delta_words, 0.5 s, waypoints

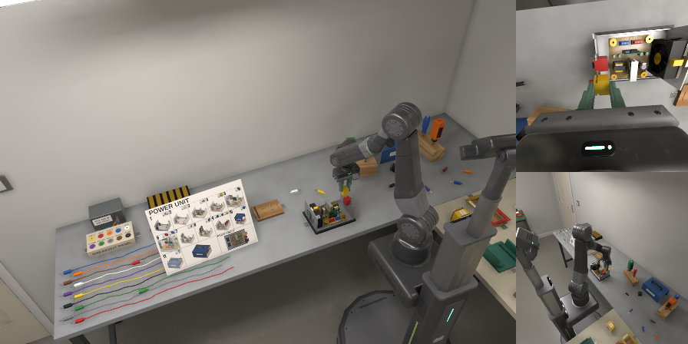R 295 1332 1323, 0 100 0, -94 0 -34, 26. Base. Camera 1470, -5 67 74, 100 8 0

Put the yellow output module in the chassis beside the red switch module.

R down 4 near 1 cw 1 close 26 B500500500
